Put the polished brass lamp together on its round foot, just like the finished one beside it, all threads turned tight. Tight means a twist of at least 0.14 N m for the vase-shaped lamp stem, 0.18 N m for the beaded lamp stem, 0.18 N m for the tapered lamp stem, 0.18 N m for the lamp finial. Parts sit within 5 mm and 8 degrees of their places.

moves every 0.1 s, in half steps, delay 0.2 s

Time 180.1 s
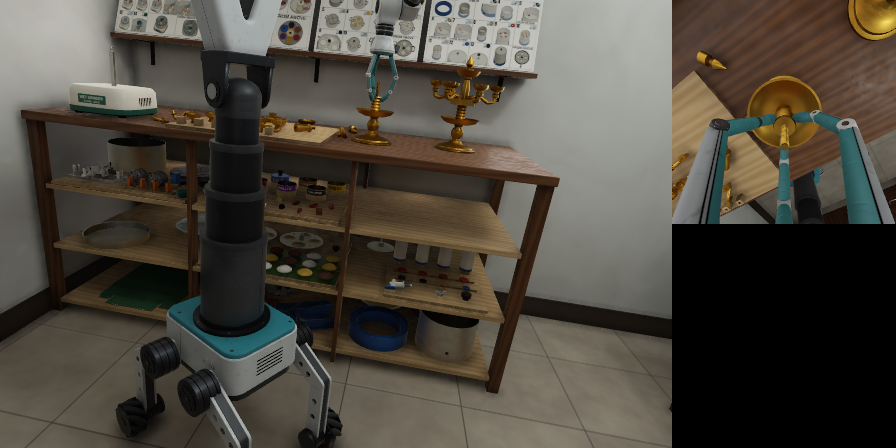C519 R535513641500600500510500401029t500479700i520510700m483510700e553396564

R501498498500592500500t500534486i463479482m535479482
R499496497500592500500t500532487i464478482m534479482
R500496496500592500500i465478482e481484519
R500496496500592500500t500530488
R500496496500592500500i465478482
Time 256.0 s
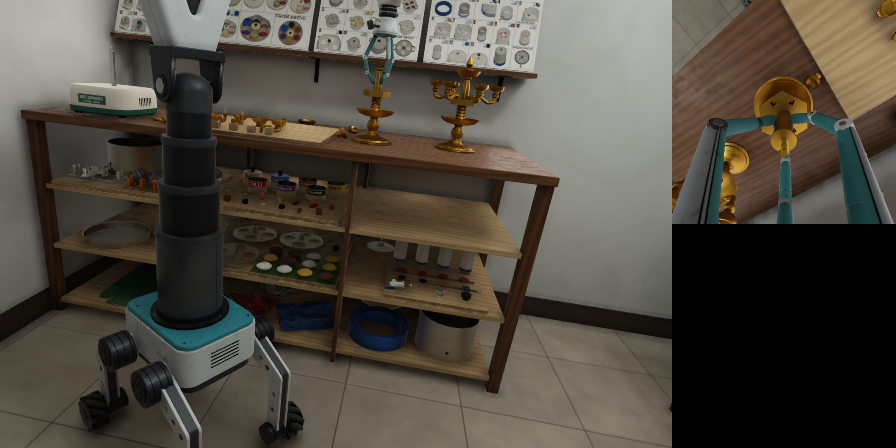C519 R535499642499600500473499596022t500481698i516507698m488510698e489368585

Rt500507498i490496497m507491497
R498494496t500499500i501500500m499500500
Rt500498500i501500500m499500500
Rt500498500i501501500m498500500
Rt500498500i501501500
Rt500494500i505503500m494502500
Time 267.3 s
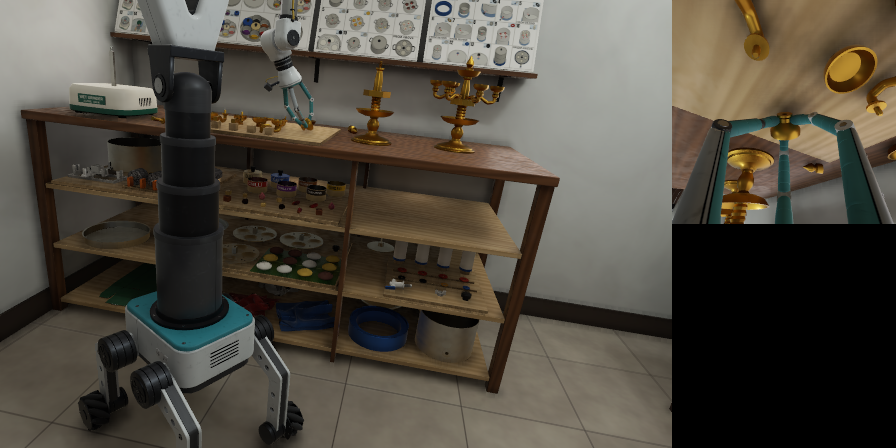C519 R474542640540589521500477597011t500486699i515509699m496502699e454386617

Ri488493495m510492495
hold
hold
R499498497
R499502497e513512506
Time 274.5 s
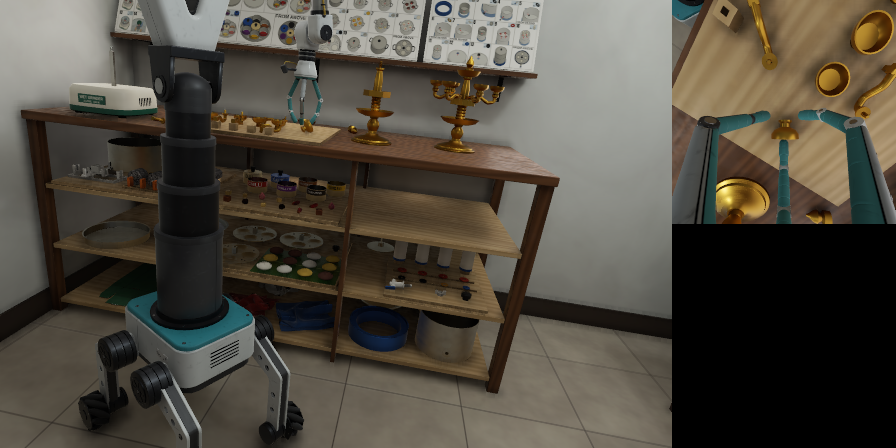C519 R470540638500600500502500600050t500469699i527516699m472516700e468379609

R486492489
R484492488
R484494488
R484496488
R484498488
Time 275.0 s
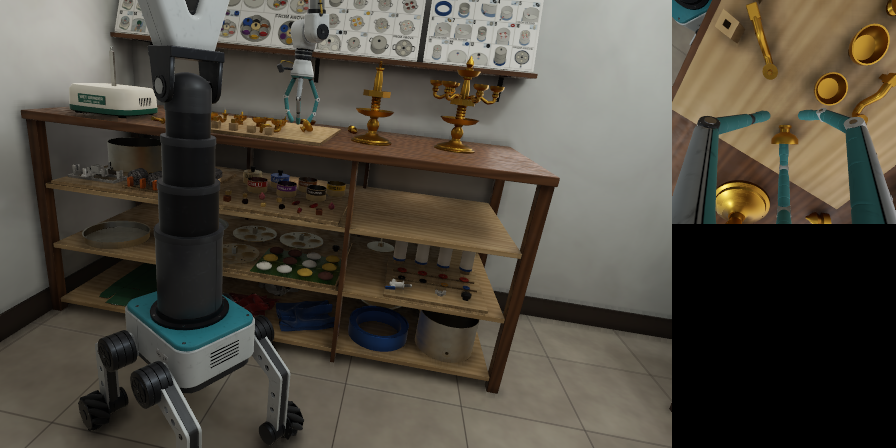C519 R467539636500600500502500600050t500469699i527516699m472516700e467378608

R484498488
R484500488
R483502489
R485504490
R486506489
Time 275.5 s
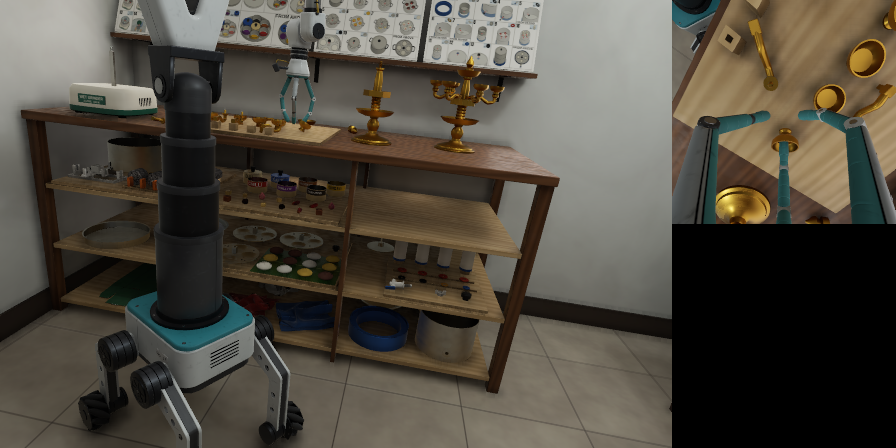C519 R464539634500600500502500600050t500469699i527516699m472516700e466378609

R486506489
hold
R496498495
R501486498
R504472498
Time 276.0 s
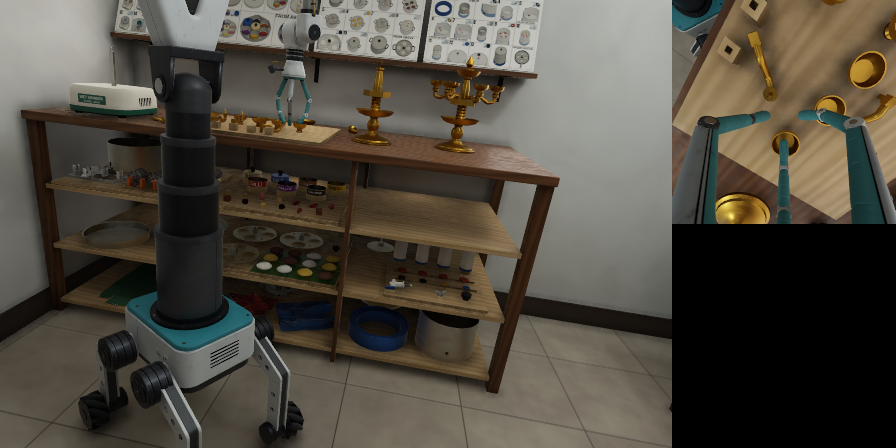C519 R461541633500600500502500600050t500469699i527516699m472516700e466379609

R503454499
R501442498
R499454497
R499474494
hold
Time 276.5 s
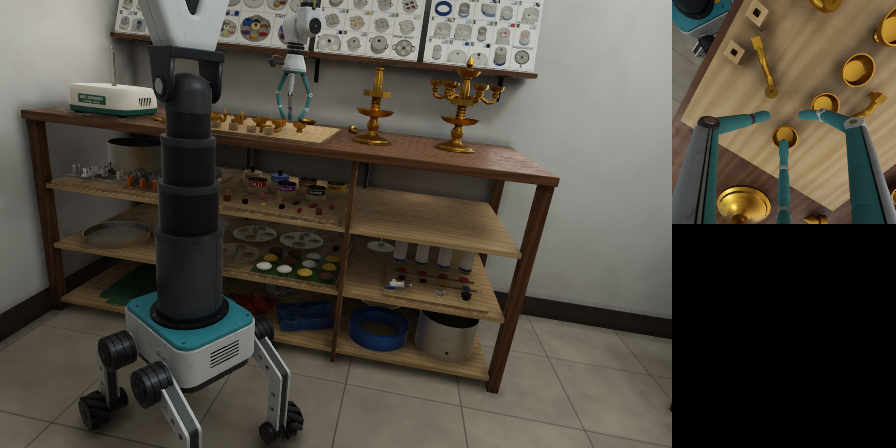C519 R462532633500600500502500600050t500469699i527516699m472516700e461371604

hold
R501498498
hold
hold
R486478496500494500500t500504500i496498500m505498500
R466460494499486502500e476478482
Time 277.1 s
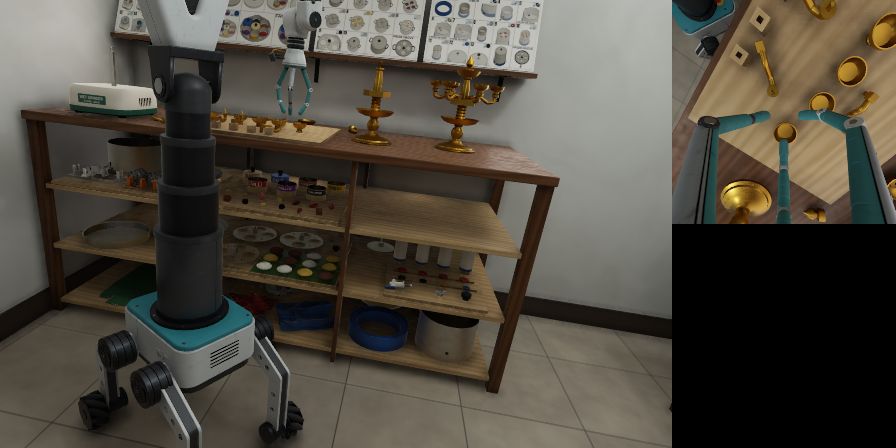C519 R462532633500600500502500600050t500469699i527516699m472516700e460371604

R427456491493464503500t500504500i496498500m505497500e476480485
R399466487491442503500t500501500m502498499e482494498
R384478485485420505500m501499500e481508511
R380484487483406508500t500502500i497498500m503498500
R380486487482400513500t500506499i492495498m508496498e494526527
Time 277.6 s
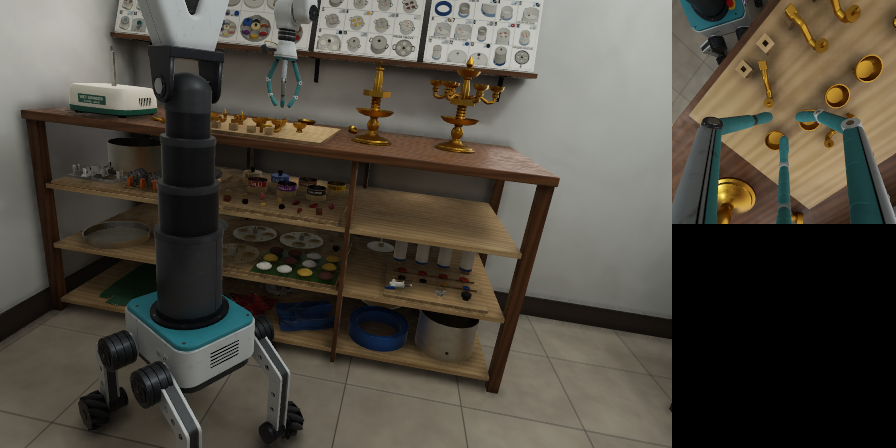C519 R448525632499600496478504597040t500473699i523514699m478512699e454367601

R380486487482398517500t500500501i500499500m501500500e525540535
R377486485483398520500t500499501i502501501m498502501e551556547
R375486487483400522500m495503501e554572556
R377490488486412522500e530574557
R387498484490428520500e500566552
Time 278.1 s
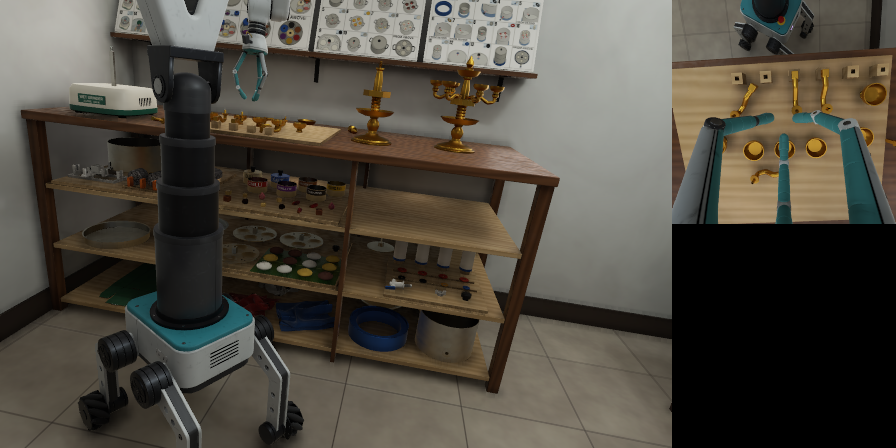C519 R418522628497598480412507547037t500475700i522512700m479512700e457375608

R416514482494454513500e483554541
R451528480
R482526484
R497514491
R500502496
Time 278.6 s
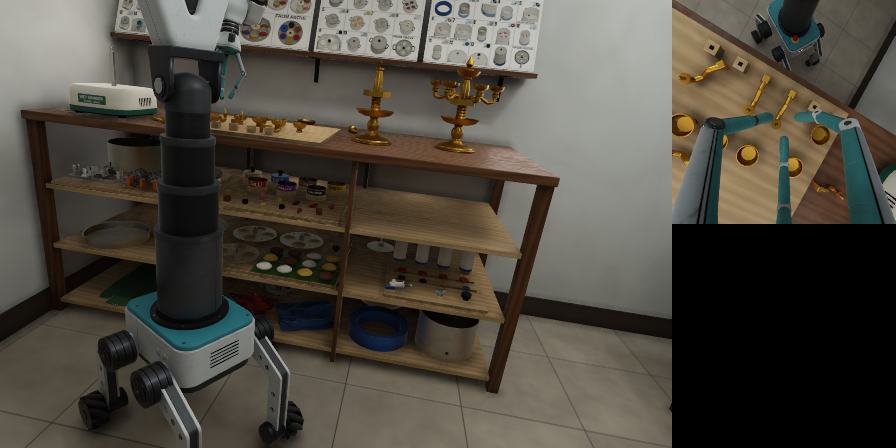C519 R402526625497597475401501515038t500475700i522513700m478513699e454385616

hold
hold
R500516493
R500536486
R500558481
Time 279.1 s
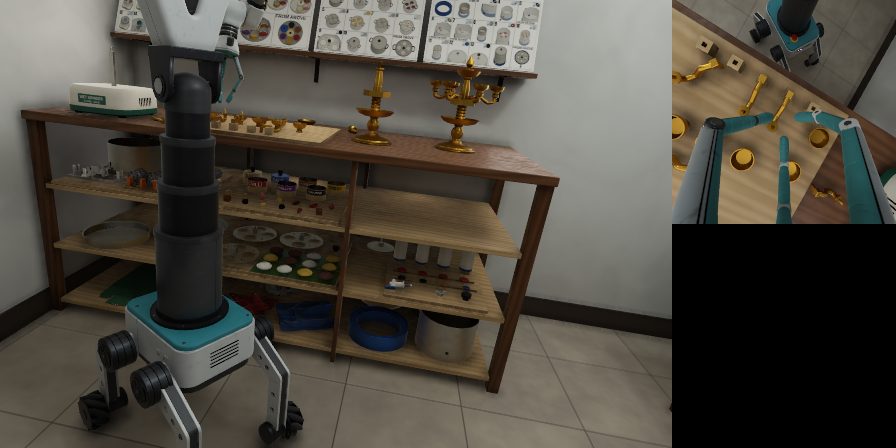C519 R402528625496597475401500515038t500475700i522513700m478513699e454385617

R499564480
R500558481
R501546484502502501500
R500530488
R499516490
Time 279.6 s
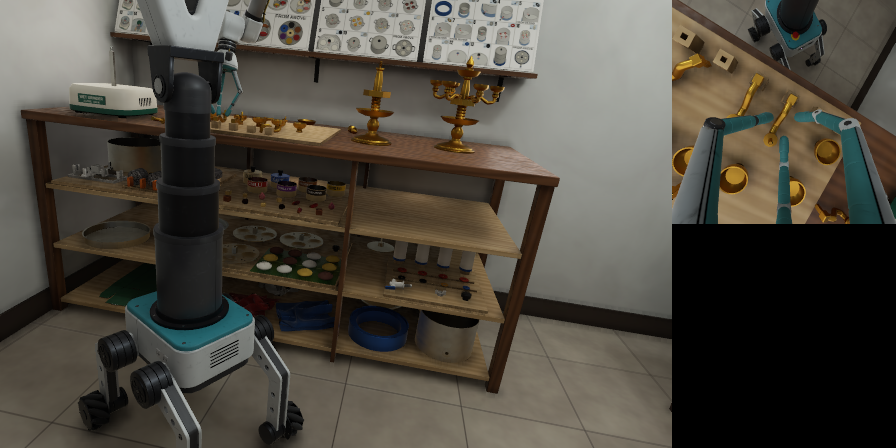C519 R401541622496597475401500516038t500475700i522513700m478513699e449393622

R499506494500500500500
hold
hold
hold
Rt500504500i497498500m502499501
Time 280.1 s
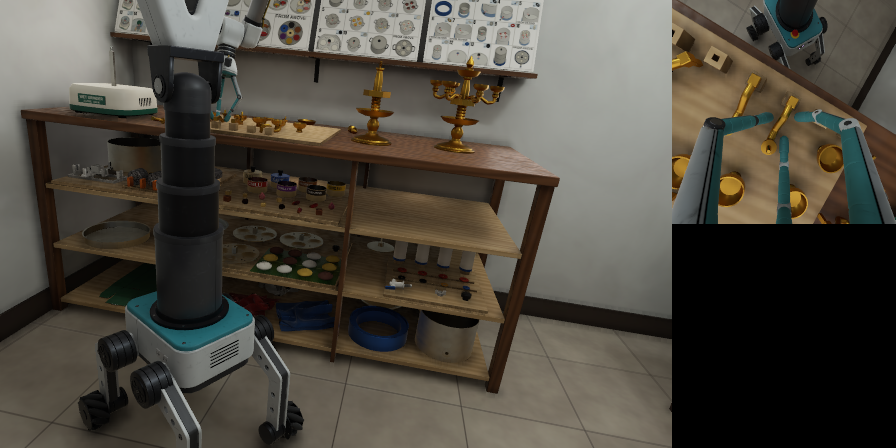C519 R401542621496597475401500516038t500475700i522513700m478513699e448394623

R499496497t500506500i495497500m504498501
Rt500506500i495497500m504497500
Rt500506500i495497500m505497500
Rt500506500i495497500m505497500
Rt500501500i495497500m505497500
Ri495497500m505497500
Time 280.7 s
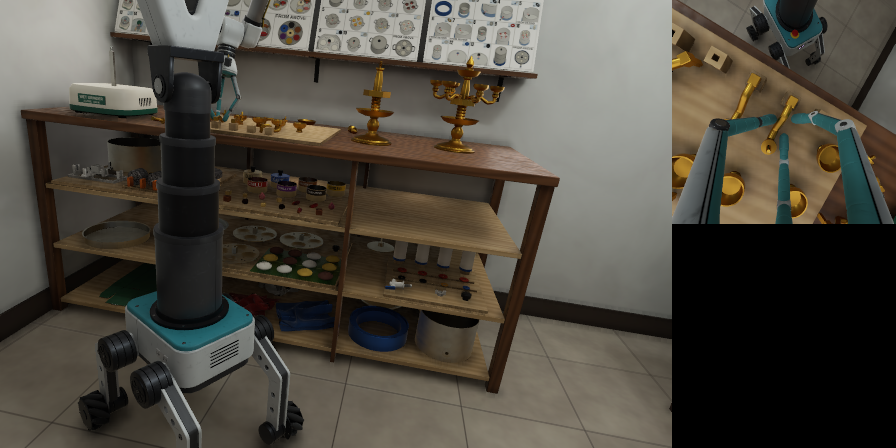C519 R401542621496597475401500516024t500482700i516509700m483510700e448394623

Rt500499499i495497499m505497499
Ri495497500m505497500
Ri495497500m505497500
Ri496498500m504498500
Ri495497500m505497500
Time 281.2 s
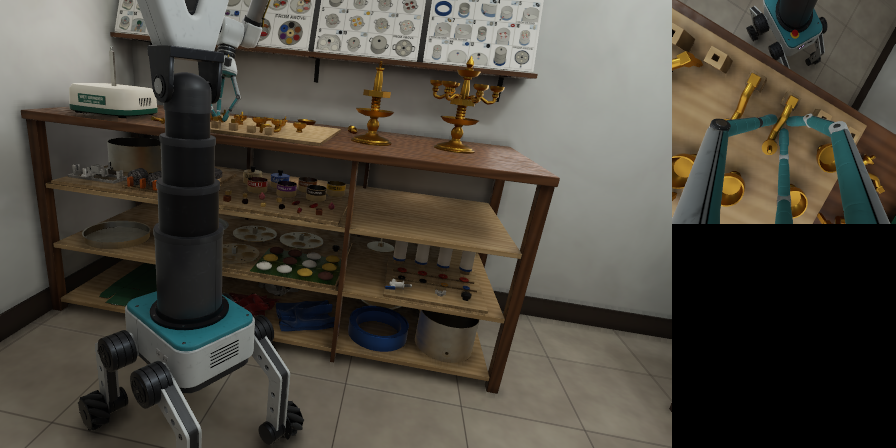C519 R401542621496597475401500516013t500481700i508505700m491505700e448394623

Rt500501500i499499500m505497500
Rt500507497i492495496m508495496
Rt500515495i483490491m516490491
Rt500521493i476486487m523486487
Rt500519494
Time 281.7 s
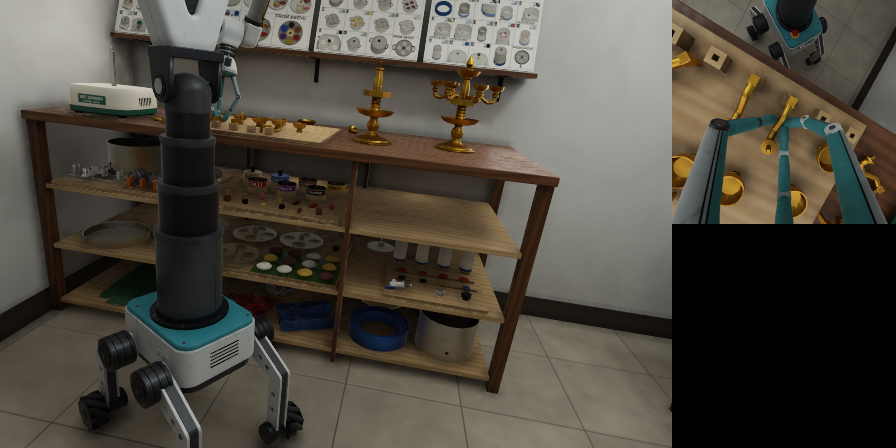C519 R401542621496597475401500516007t500482699i505503700m495503700e448394623

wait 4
R500496500
hold
hold
R498492499
R498490499
R501484498
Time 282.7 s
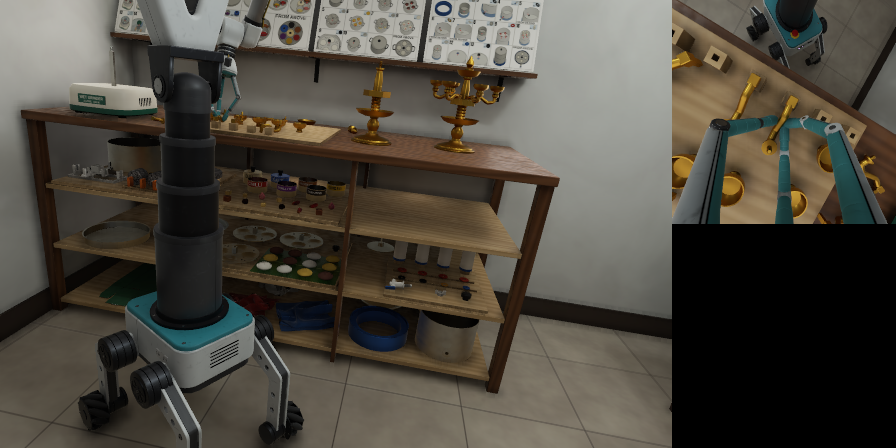C519 R401542621496597475401500516005t500483699i504503699m497503699e448394623

R501482498
R501476498
R499472497
R499468497
R501462498
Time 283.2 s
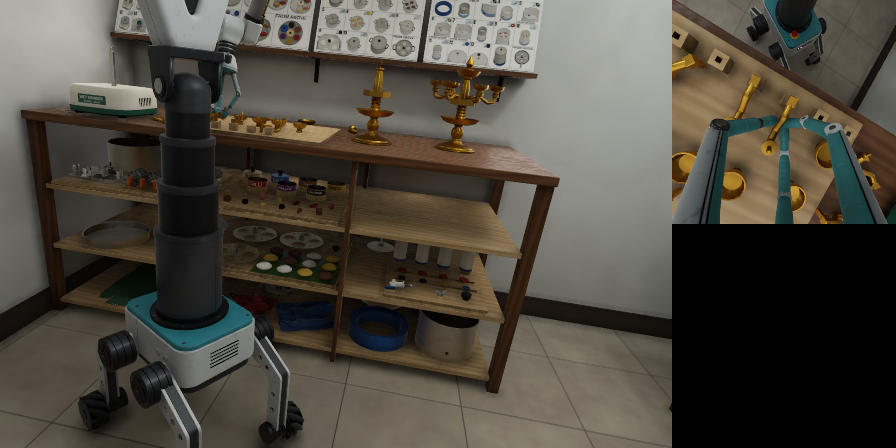C519 R401538621496597475401500516005t500483699i504503699m496503699e449392621

R506456499
R513450501
R533450507
R558452513
R589456524499500497500
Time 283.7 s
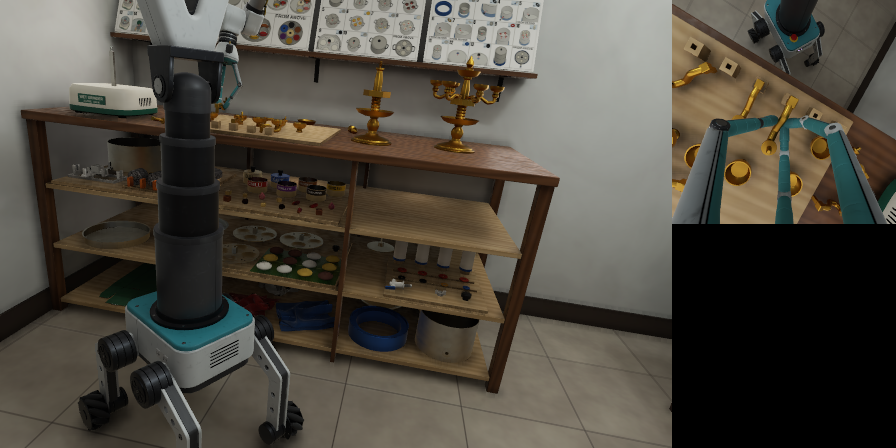C519 R404529622496597475401500516005t500483699i504503699m496503699e454385617

R611458531498500496500e594490472
R628460537496500495500e596494469
R636460540
R639460539496500495500
R638458541496500495500
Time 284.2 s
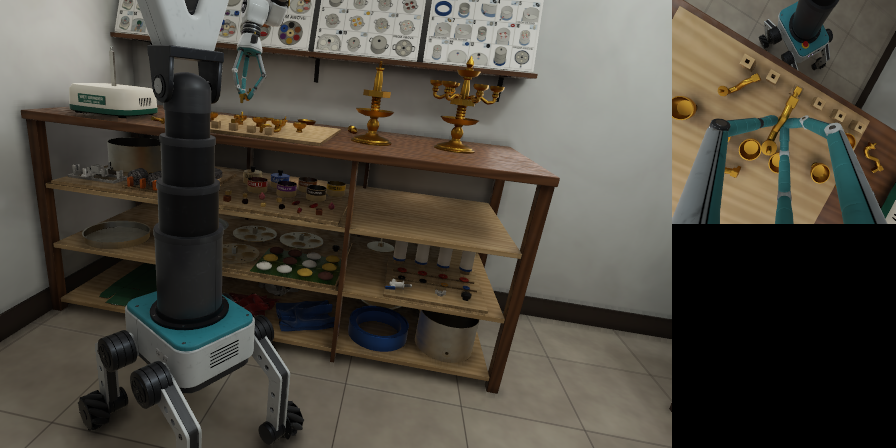C519 R427521629497596473401501516005t500483699i504503699m496503699e473382609

R639460539495500492500
R639460542
R640458540497500493500
R640458540497500493500
R640458540495500492500
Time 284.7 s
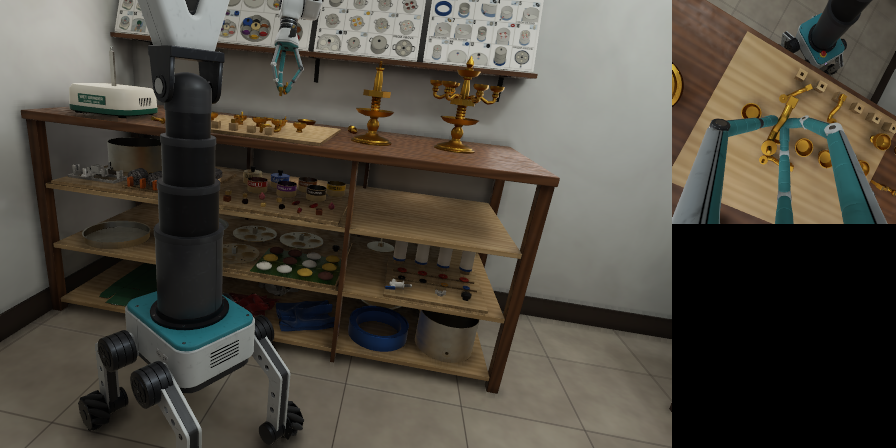C519 R458513638500596471401505516005t500483699i504503699m496503699e486379600

R639458542495498492500
R639458542494498494500
R639458539496500495500
R639460539496500495500
R640460540497500493500
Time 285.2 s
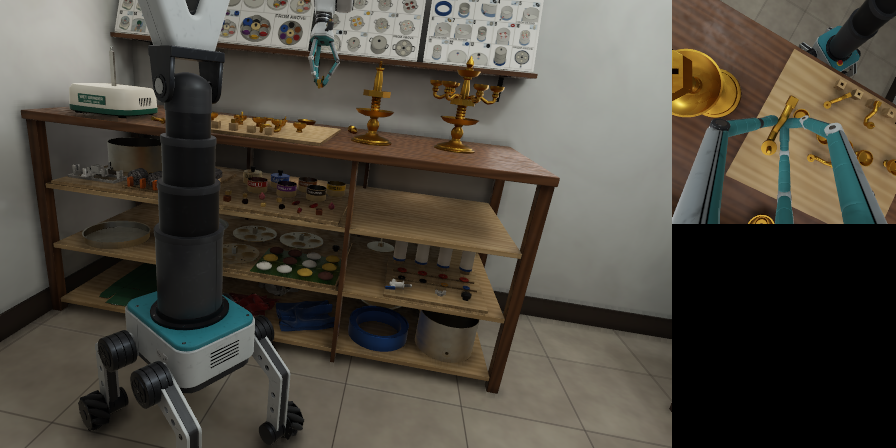C519 R493503648503594467402509516004t500483699i504503699m496503699e493381597

R640458540
R639460539497500493500
R631460537
R617466532
R597484527499498497500
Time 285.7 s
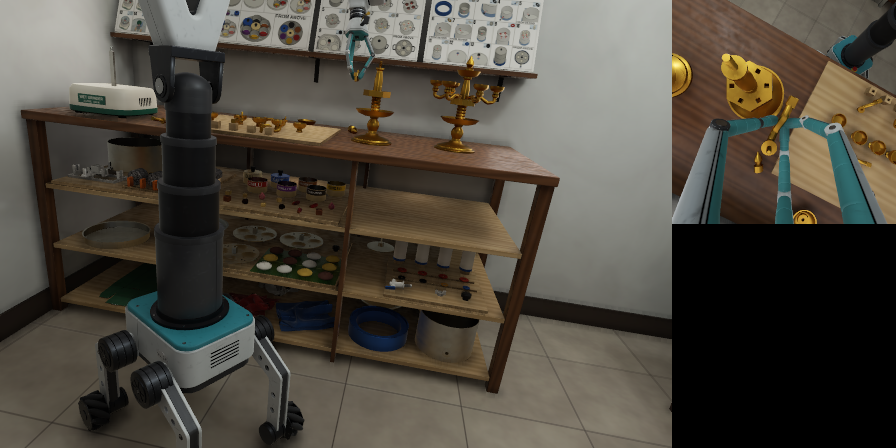C519 R521496655506593464402512516004t500483699i504503699m496503699e497389600

R574506519499498497500
R543524511
R519532503
R506524499
R499516497
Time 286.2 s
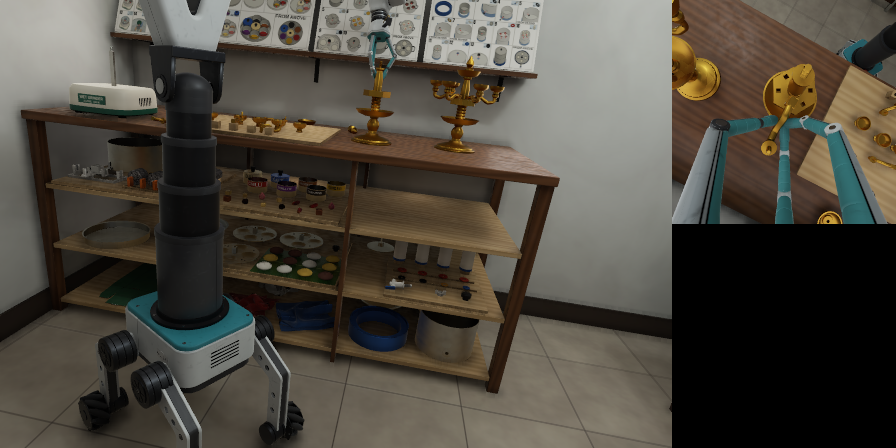C519 R536497660506593464402513515004t500483699i504503699m496503699e501399604

R498504496501500498500
hold
hold
hold
hold
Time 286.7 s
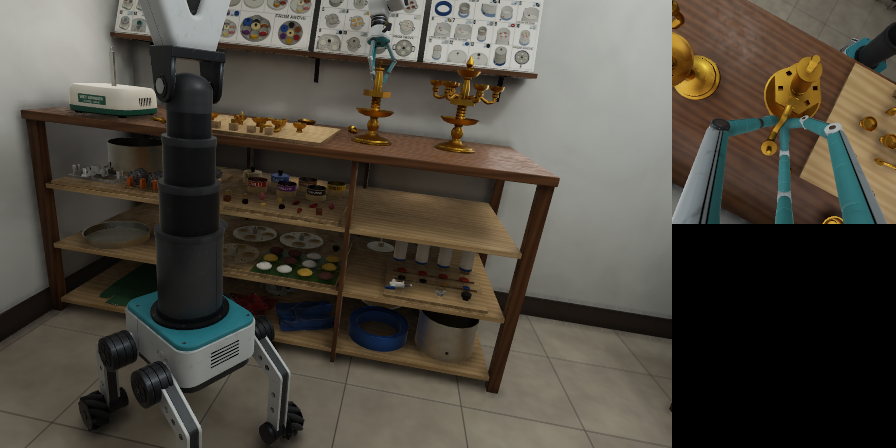C519 R536500660507593464402514515004t500483699i504503699m496503699e501400604

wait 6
R499498494
hold
hold
R498496496
hold
hold
R499498494
R500502496503504499500
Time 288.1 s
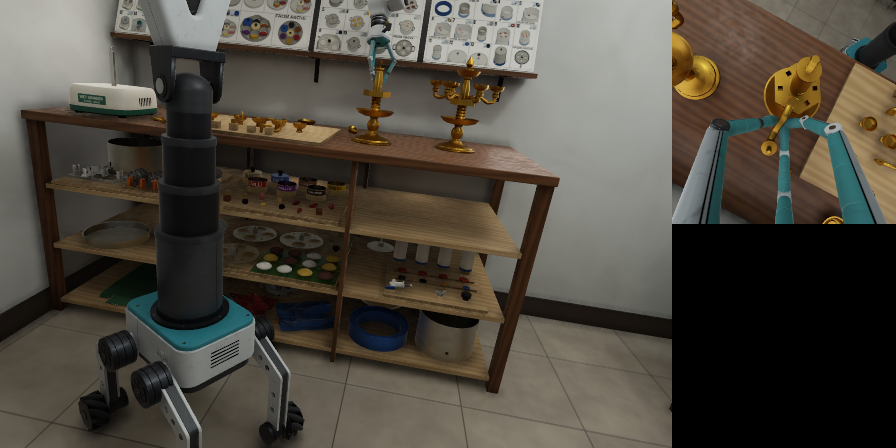C519 R536500660507593464402514515004t500483699i504503699m496503699e501400604

R500506496
R500508496
R499508494
R498506496
R497504498
R494500501
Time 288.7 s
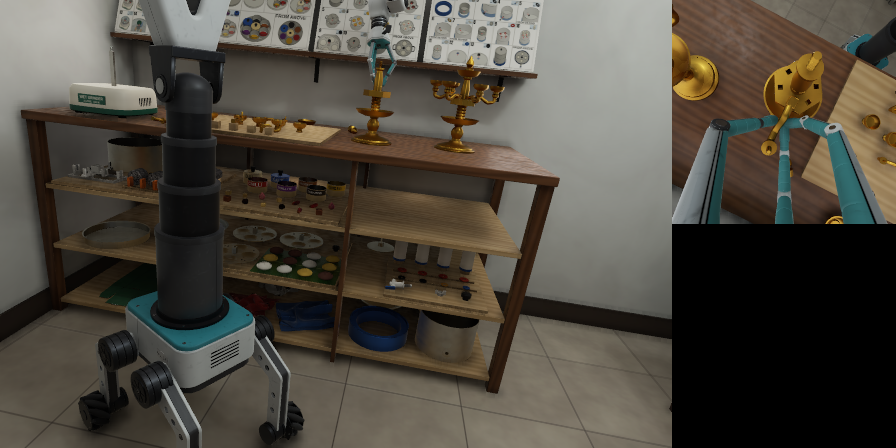C519 R536502660507593465402514517004t500483699i504503699m496503699e501401604

R496498502
R500498500503500502500
R502498494505500503500
R500498493507500504500
R498496492508500505500
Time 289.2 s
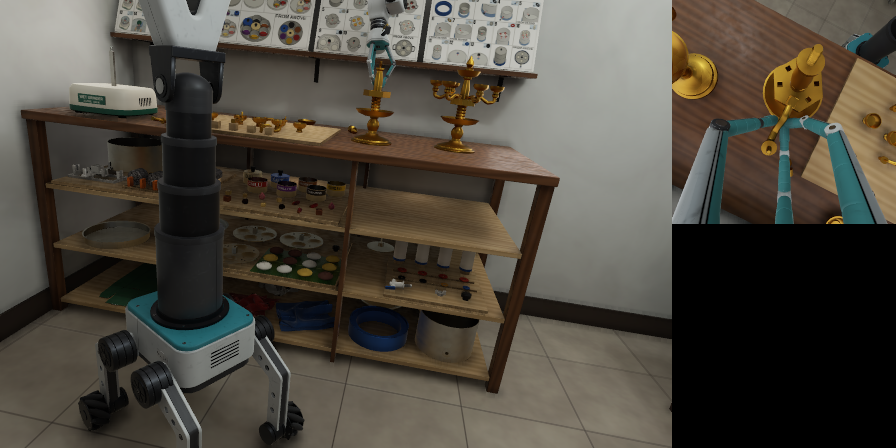C519 R536503661506594465402513517004t500483699i504502699m496503699e502401604

R499498490512500508500
R502496489510500506500
R501498491507500504500
hold
hold
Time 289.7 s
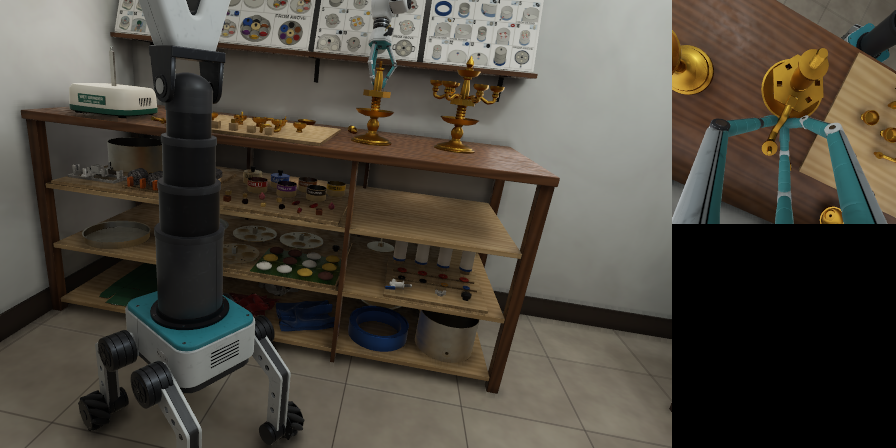C519 R536503660502596472402507518004t500483699i504502699m496503699e504398600

hold
hold
R500494496502500504500
R503494492508500510500
R504496491510500514500
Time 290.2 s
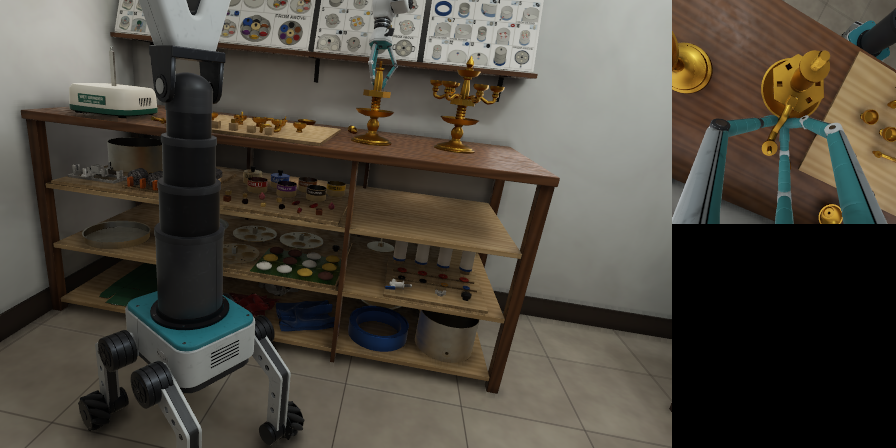C519 R536504660502596472402507518004t500483699i504502699m497503699e505398600

R504498491511500509500
R500502493
R497504493
R499504494503500499500
R499504494
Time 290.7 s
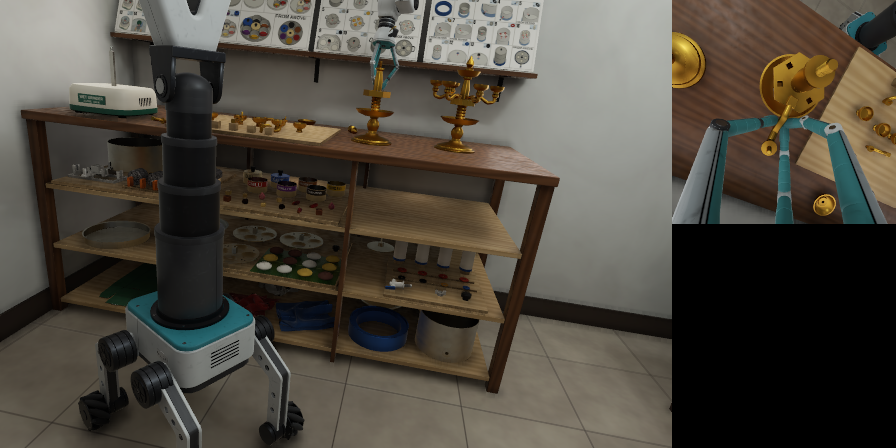C519 R536504660496598478402500518004t500483699i504502699m496503699e508397596

hold
hold
R498498496
hold
hold
Rt500509497i488493495m511493495
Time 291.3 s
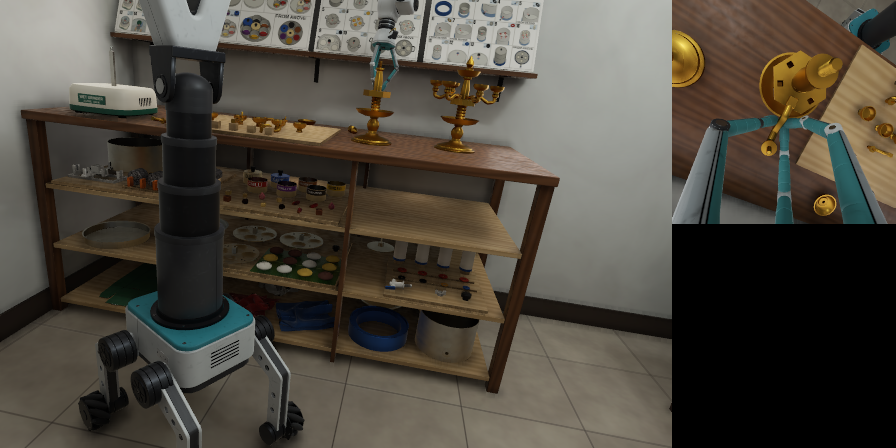C519 R536505659496598479402500518004t500483699i504502699m496503699e508396595

Rt500499500i500500501m500500501
Ri501500500m499500500
Rt500499500i501501500m499501500
Rt500499500i502501499m499501499
Rt500498500i502501499m498501499
Rt500491500i512506500m489506500
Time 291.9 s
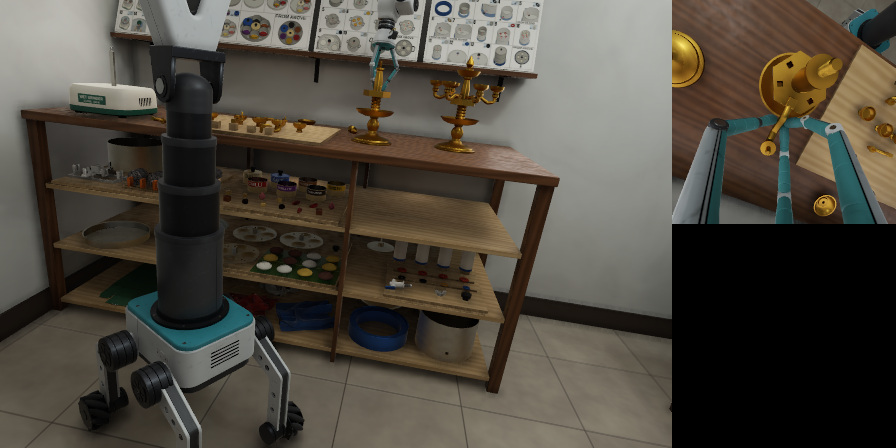C519 R536505659496598479402500518010t500481699i506504700m494504700e508396595

Ri513507500m487506500
Rt500495500
Rt500501500
Rt500503500
R499494497t500504500
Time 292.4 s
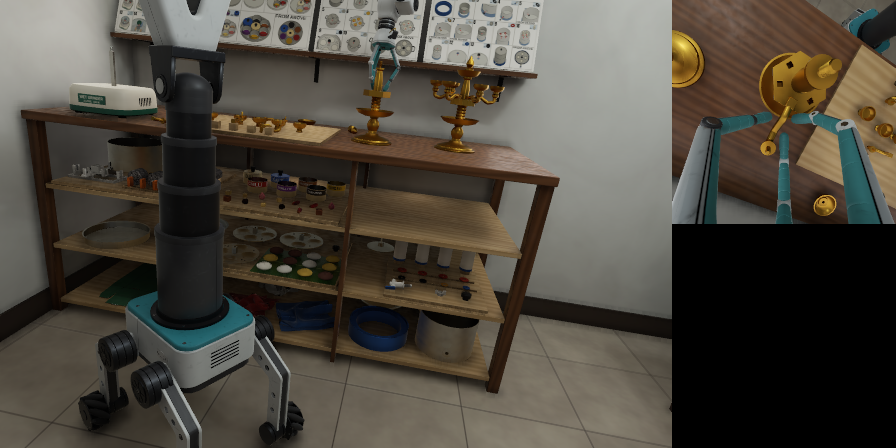C519 R536505659496598479402500518035t500473699i519511699m481511699e508396595

R498490499t500504500
R498484499
R499476502
R501468503
R501456506
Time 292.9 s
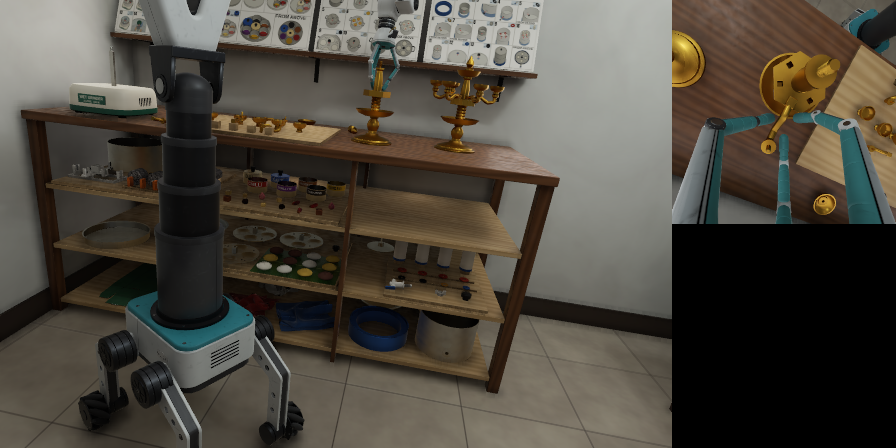C519 R536503660496598479402500518032t500478699i520511699m481511699e508396595

R500444507
R500446507
hold
hold
R499496497
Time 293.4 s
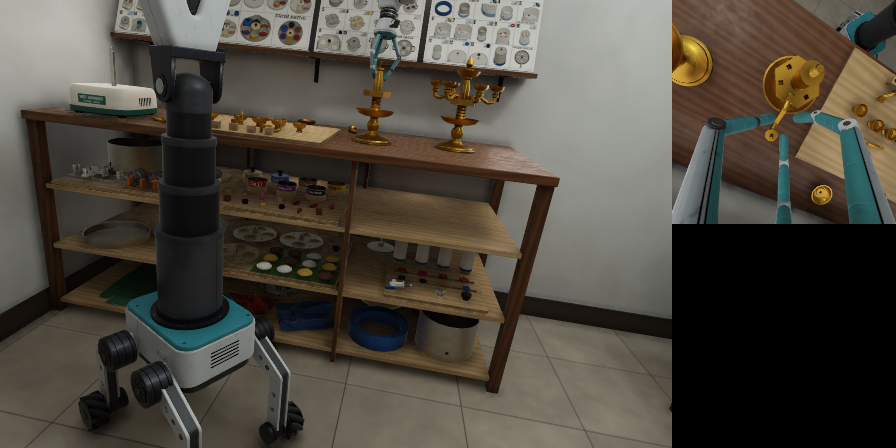C519 R537494662496598479402500518032t500478699i520511699m481511699e506394595

hold
hold
R496472481t500501500i498499500m502499500
R493444462t500506499i492495498m508496498
R491408440t500501500i498499500m502499500
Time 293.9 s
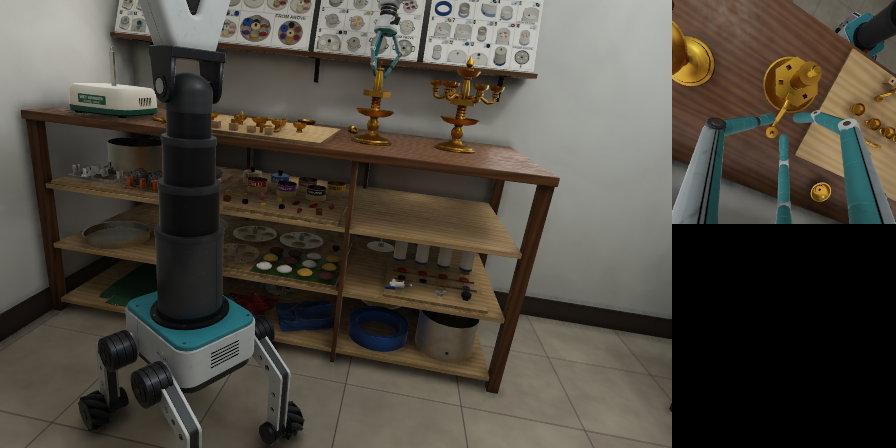C519 R537493661496598479402500518031t500478699i519511699m481511699e506393595

R488394426t500499501i501501501m498501501e497436441
R489400431e498446444
R490422446
R494454468
hold
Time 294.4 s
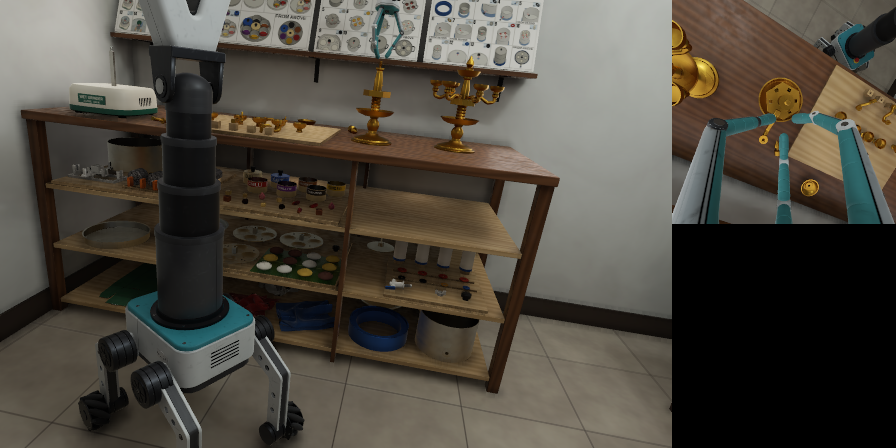C519 R534472648496598480402500518030t500479700i518511700m482510700e504377580

R499494497
hold
hold
R498498496
hold
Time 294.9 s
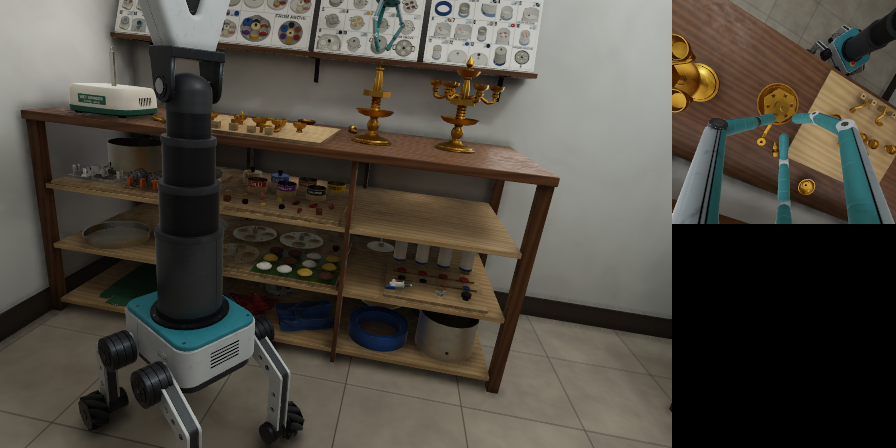C519 R534471647496598479402500518030t500479700i518511700m481511700e504376579

B503500505
B511501519
B520502536
B526503545
B524503543
B517502529
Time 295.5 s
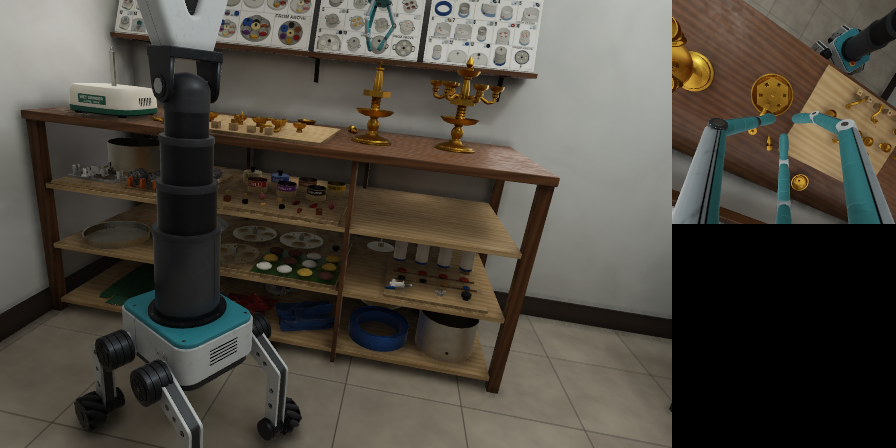C519 R515471661497598479400499509030t500479700i518511700m481511700e490376590

hold
hold
hold
hold
hold
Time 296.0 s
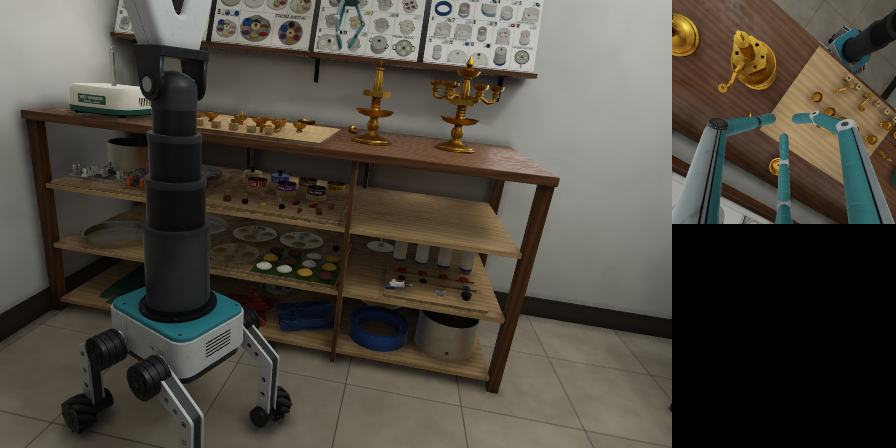C519 R502471667499598479400500504030t500479700i518511700m481511700e481376596

hold
hold
R479486491502494501500
R455482485501486503500
R420496477503466507500
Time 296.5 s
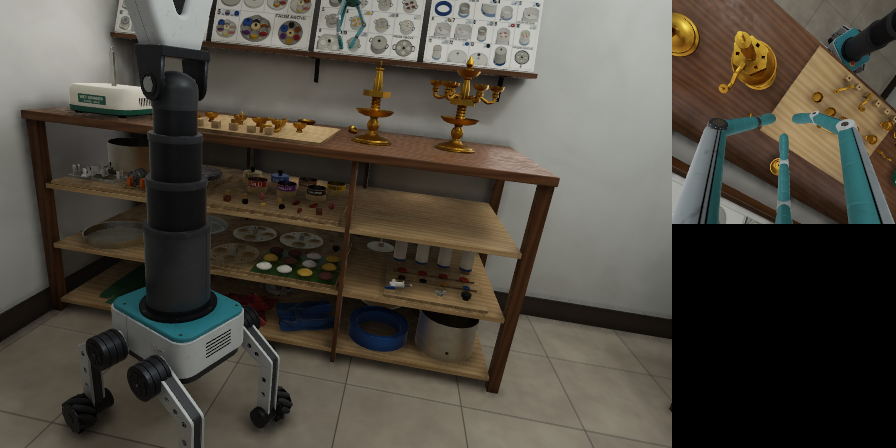C519 R502471667499598479400500504030t500479700i518511700m481511700e482375596

R391524470504446512500
R371546467506424516500
R363556465507410519500
R365556463507400519500
R366556464509394520500
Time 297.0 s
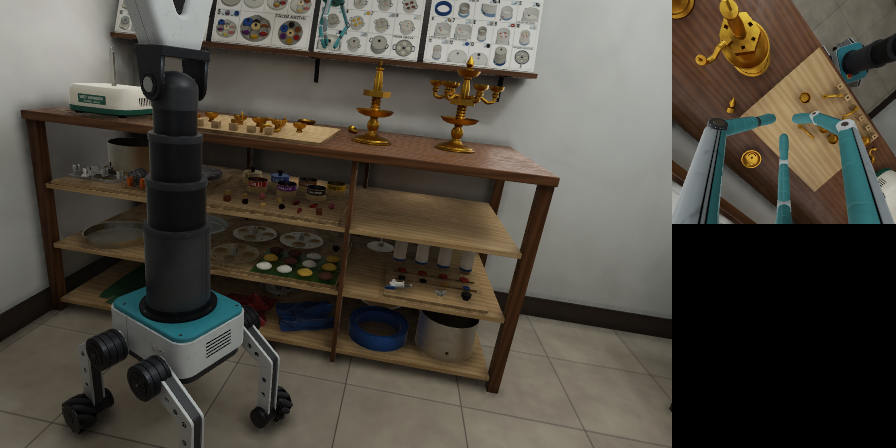C519 R479476662499598482408492461030t500479700i518511700m481511700e482371590

R372554466509390520500
R376552468509388520500
R380548468508388517500
R385546469508388517500
R387546468509388515500
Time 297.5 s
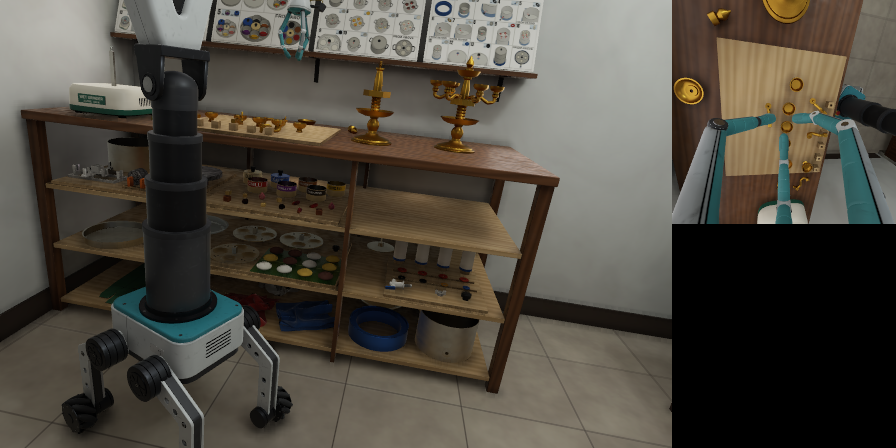C519 R454488657499599486461487409030t500479700i518511700m481511700e488377591

R389546469509388515500
R391544470510388514500
R392544471510388511500
R394544470511386509500
R394544470511386509500
